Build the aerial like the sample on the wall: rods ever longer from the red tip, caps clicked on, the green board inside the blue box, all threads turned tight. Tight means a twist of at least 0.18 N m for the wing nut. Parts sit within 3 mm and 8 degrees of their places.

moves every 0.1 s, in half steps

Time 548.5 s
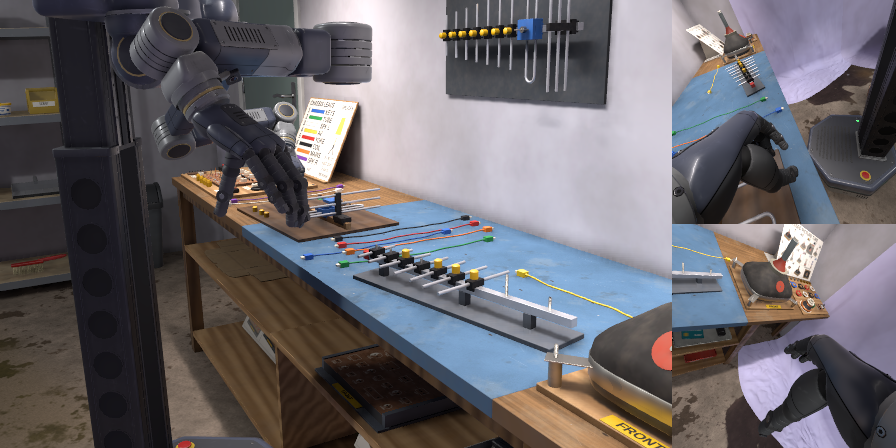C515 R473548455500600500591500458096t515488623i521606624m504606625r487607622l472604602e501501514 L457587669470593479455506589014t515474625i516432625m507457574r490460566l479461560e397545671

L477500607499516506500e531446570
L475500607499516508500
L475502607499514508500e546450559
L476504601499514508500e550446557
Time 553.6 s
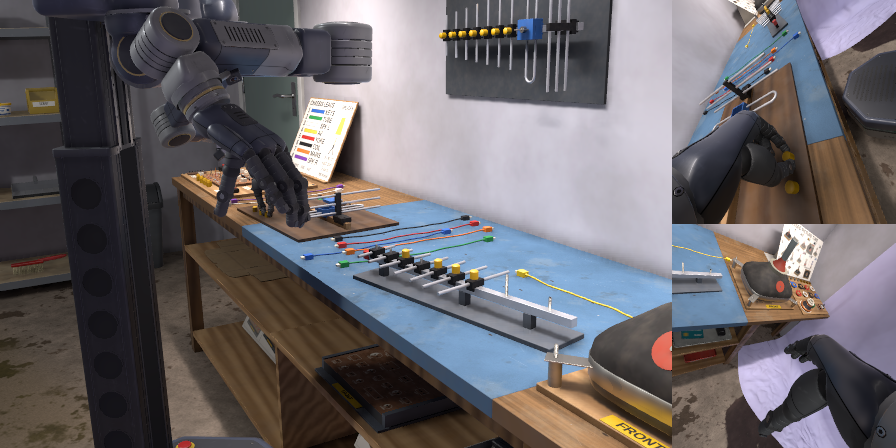C515 R473548455500600500591500458096t515488623i521606624m504606625r487607622l472604602e501501514 L447608714503600497432504573001t515464624i516439625m507457572r490460563l479461558e396541674

L498478500m500500497r500500497l501499497
L498466498t501489497i501510497m500500497
L498464498m500500497r500500497l500500498
L498472498m500500497r500499497l500500498
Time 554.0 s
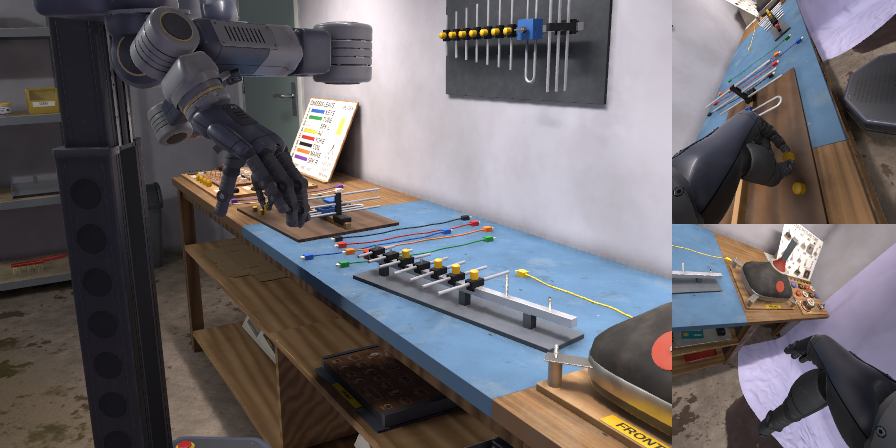C515 R473548455500600500591500458096t515488623i521606624m504606625r487607622l472604602e501501514 L447602714503600497432504573001t515464624i516440625m507456568r490460560l479460555e394539674

hold
Li502511497m500500497r500499498l500499498
hold
Lm500500497r500499498l500499498
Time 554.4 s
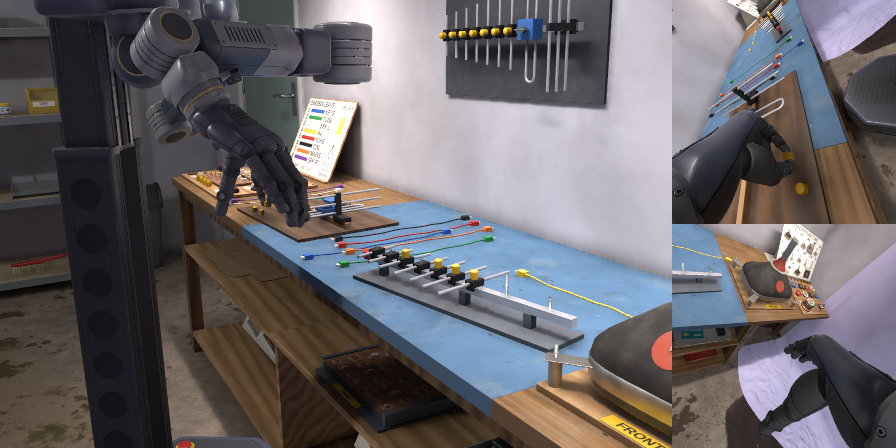C515 R473548455500600500591500458096t515488623i521606624m504606625r487607622l472604602e501501514 L447600714503600497432504573001t515464624i516439625m507456565r490459558l479460552e394538674

hold
Lt502489496m500499499l500499499
L500500500r499499499
hold
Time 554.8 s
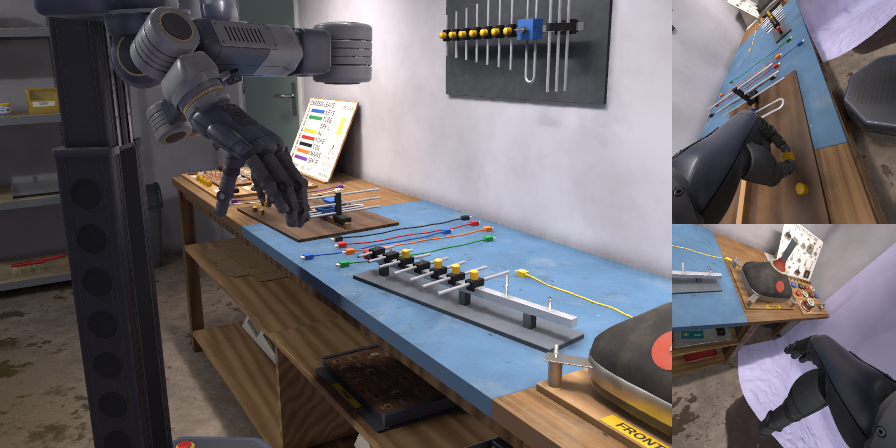C515 R473548455500600500591500458096t515488623i521606624m504606625r487607622l472604602e501501514 L447601714503600497432504573001t515464624i516439625m507456563r490458556l478458551e394538674

hold
hold
L499472496
L501442494
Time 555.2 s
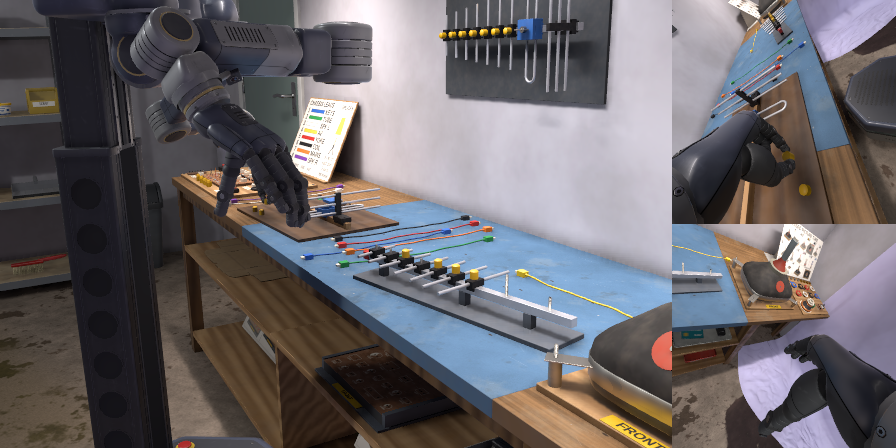C515 R473548455500600500591500458096t515488623i521606624m504606625r487607622l472604602e501501514 L448597714503600497432504573001t515464624i516439625m507455563r490457556l478458551e393538674

L507424481500498498500
L517422465
L529438441
L540462421500498500500
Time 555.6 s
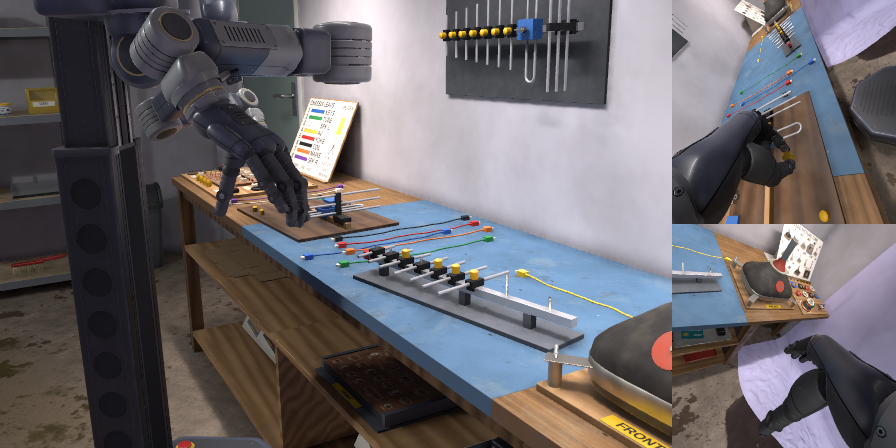C515 R473548455500600500591500458096t515488623i521606624m504606625r487607622l472604602e501501514 L453582704503600497432504573001t515464624i516439625m507455563r490457556l478458551e388536671

L548482409
L552494405498498500500
L552500405498498498500
L550500405500496498500
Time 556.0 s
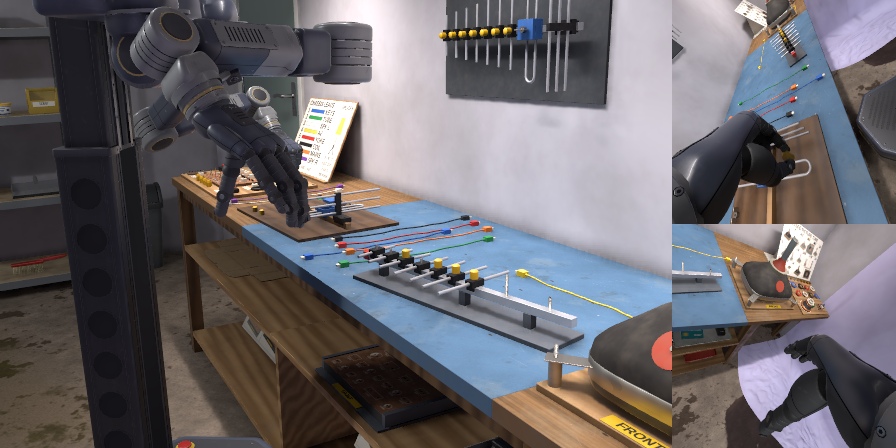C515 R473548455500600500591500458096t515488623i521606624m504606625r487607622l472604602e501501514 L464581683503600497430505571001t515464624i516439625m507455563r490457556l478458551e387542663

L550498405
L550498405498498498500
L552500405498498498500e510522486
L552500405t502490497r500499500
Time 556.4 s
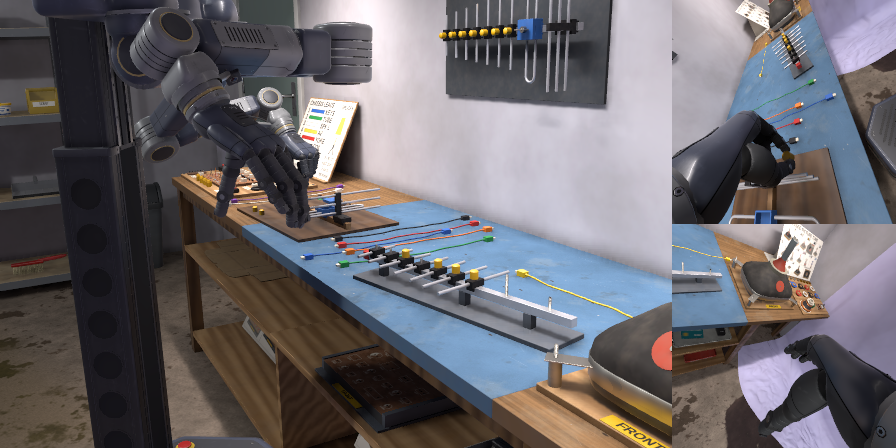C515 R473548455500600500591500458096t515488623i521606624m504606625r487607622l472604602e501501514 L476581662503600497429505570001t515464624i516439625m507455563r490457556l478458551e388547658

L550498405500498498500
L550498405498496498500
L550498405
L550500405500498500500
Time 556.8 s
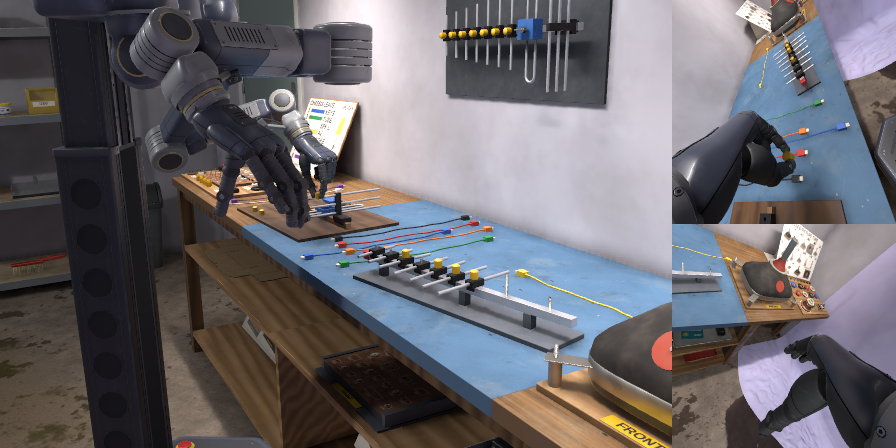C515 R473548455500600500591500458096t515488623i521606624m504606625r487607622l472604602e501501514 L487581642504600496427505569001t516464624i516439625m507455563r490457556l478458551e395553657

L550500405500498498500
L552498405500496498500
L552498405
L550498405500498498500
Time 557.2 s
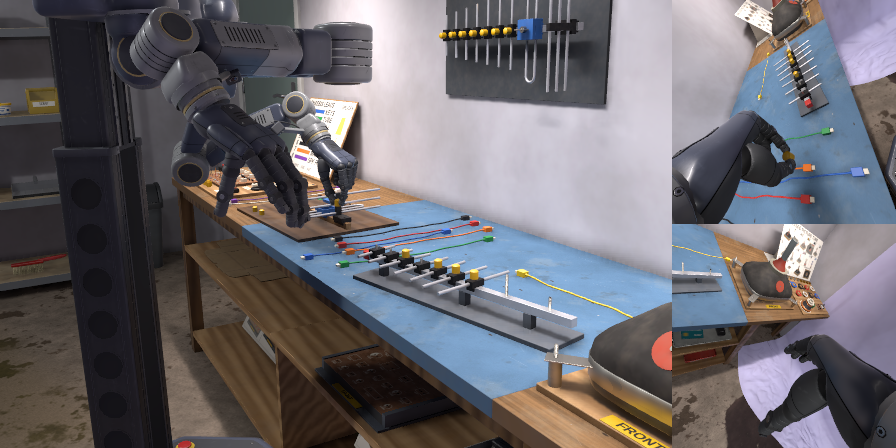C515 R473548455500600500591500458096t515488623i521606624m504606625r487607622l472604602e501501514 L499581621504600496426506567001t516464624i516439625m507455563r490457556l478458551e409562656

L550498407500498498500
L552498407500496498500
L552498407
L550500405500498498500
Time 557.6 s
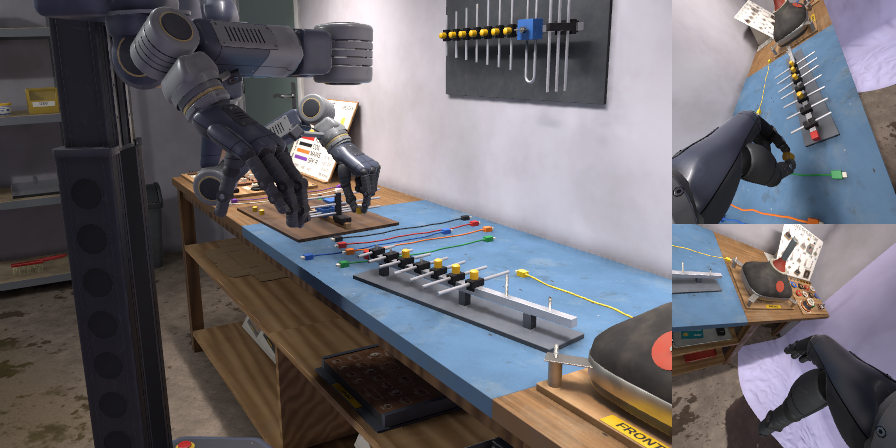C515 R473548455500600500591500458096t515488623i521606624m504606625r487607622l472604602e501501514 L511581600504600496425506566001t516464624i516439625m507455563r490457556l478458551e426572640

L550500405
L550498405500498498500
L550496405500496498500
L550498407
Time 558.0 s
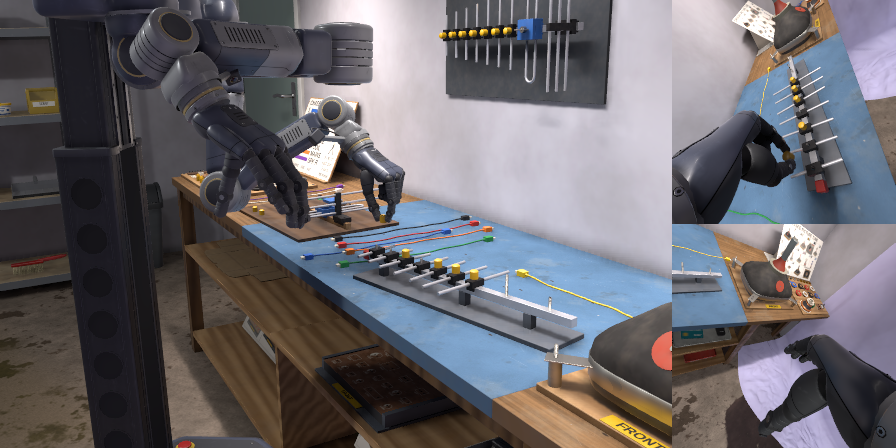C515 R473548455500600500591500458096t515488623i521606624m504606625r487607622l472604602e501501514 L522581579505600496424506564001t516464624i516439625m507455563r490457556l478458551e436573612

L552498407498498498500e533472404
L552500409498496498500
L547510413
L541522425
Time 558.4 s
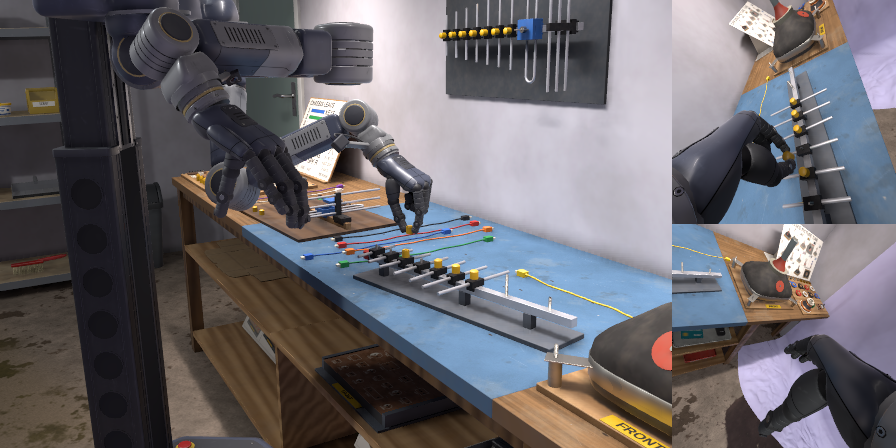C515 R473548454500600500591500458096t515488623i521606624m504606625r487607622l472604602e501501514 L533583559504600495423506563001t516464624i516439625m507455563r490457556l478458551e443566594

L527538453500498498500
L513546482
L502534498
L498512502
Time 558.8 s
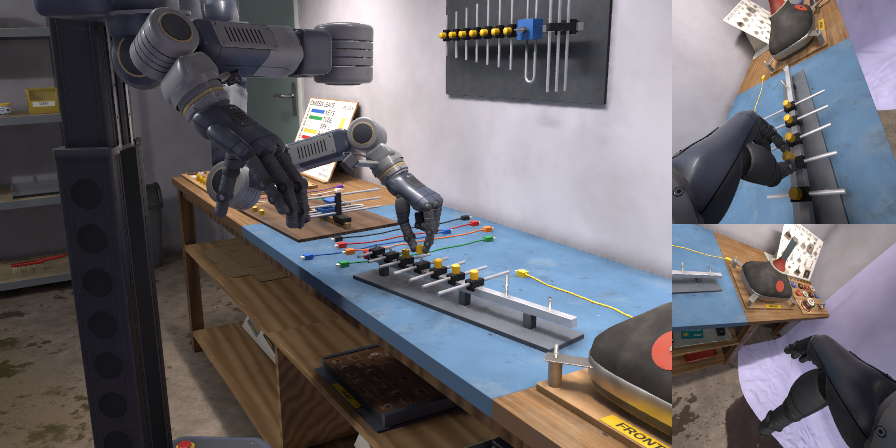C515 R473548455500600500591500458096t515488623i521606624m504606625r487607622l472604602e501501514 L536590554505600496422507562001t516464624i516439625m507455563r490457556l478458551e444565593

hold
hold
hold
hold
L499500506
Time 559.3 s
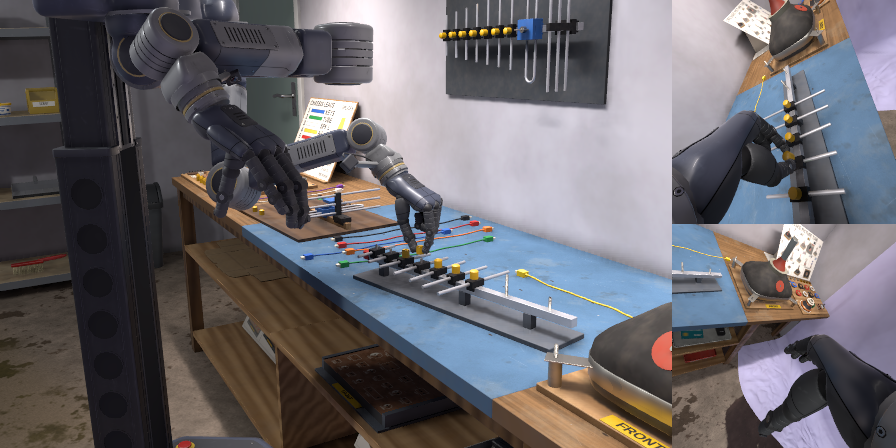C515 R473548454500600500591500458096t515488623i521606624m504606625r487607622l472604602e501501514 L536590554505600495422507562001t516464624i516439625m507455563r490457556l478458551e444566593

L499498506
hold
L498498502
hold
Lt501491497i501512496
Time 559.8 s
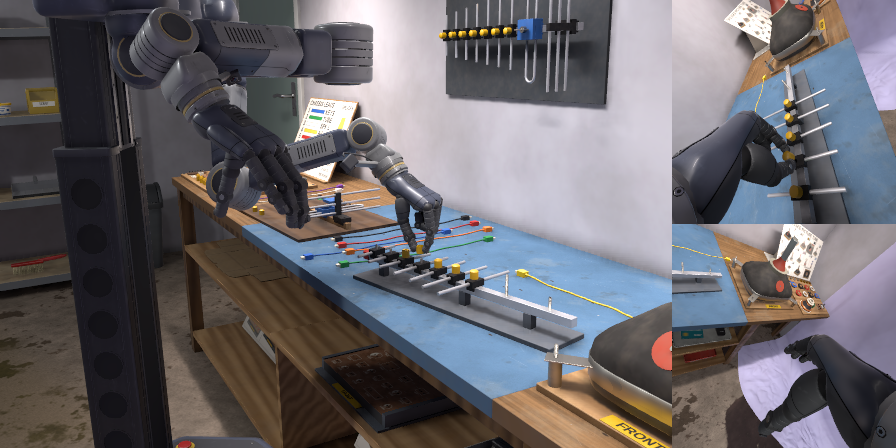C515 R473548454500600500591500458096t515488623i521606624m504606625r487607622l472604602e501501514 L536590554505600495422507562001t516464624i516439625m507455563r490457556l478458551e444566593

L500504502500500498500
L501510504499500496500
L501512506499500496500
L501510504
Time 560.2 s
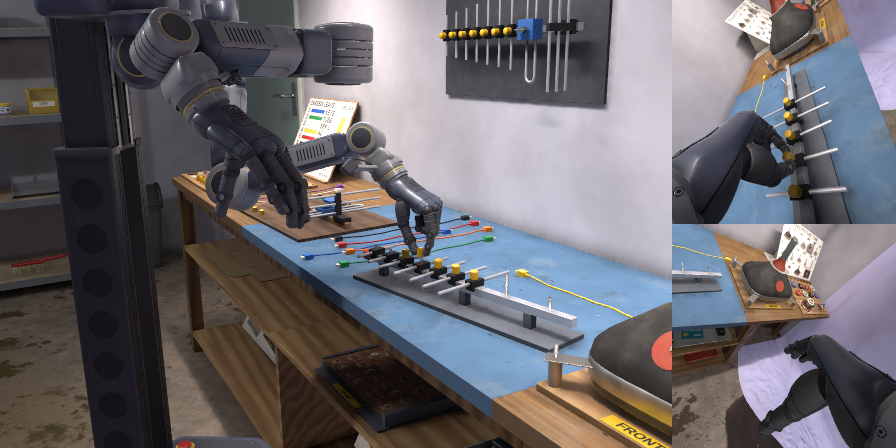C515 R473548454500600500591500458096t515488623i521606624m504606625r487607622l472604602e501501514 L536592555507600495422509562001t516464624i516440625m507455563r490457556l478458551e443567595

L498510502
L498512502
L498510502
hold
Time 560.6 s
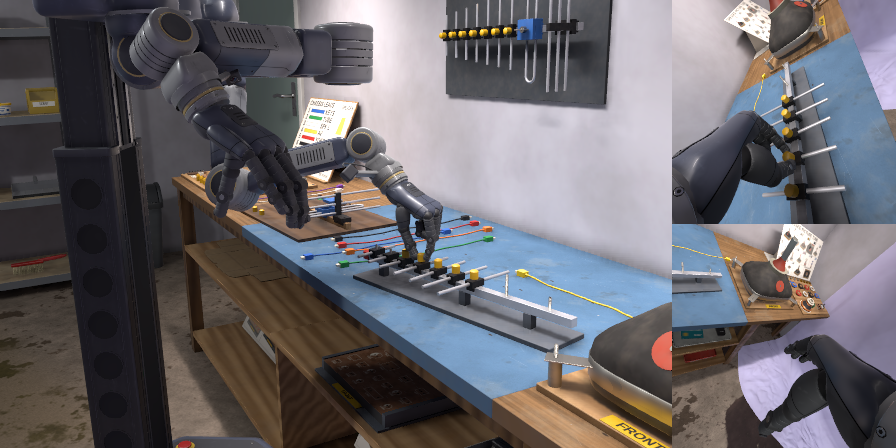C515 R473548454500600500591500458096t515488623i521606624m504606625r487607622l472604602e501501514 L536594555507600495422509562001t516464624i516440625m507455563r490457556l478458551e443567596

hold
hold
Lt500495498i501506498
Lt500501500i500501500
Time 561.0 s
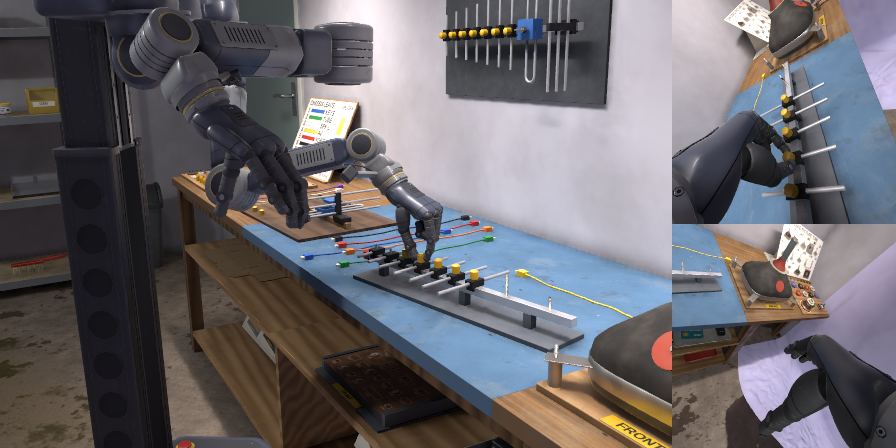C515 R473548454500600500591500458096t515488623i521606624m504606625r487607622l472604602e501501514 L536595555507600495422509562002t516465624i516440625m507455563r490457556l478458551e443567596

Lt500502500i500499500
Lt500503500i500497500
Lt500503500i500496500
Lt500506500i500494500m500500502r500501502l500501501
